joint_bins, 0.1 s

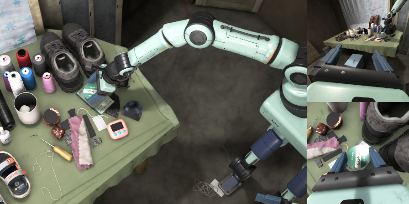R joints 60 63 20 61 136 -10 11, 385 -651 61, 44 -30 -85, -57 -82 -1, 66. L joints 20 53 -5 136 105 80 -51, 291 51 239, 57 -82 -7, -76 -49 -43, 94. Torso joints 292. Camera 837 -2 1763, -32 -25 -91, -75 66 8

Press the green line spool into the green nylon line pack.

128 128 128 128 128 128 128 152 128 128 128 128 128 128 128 255 128
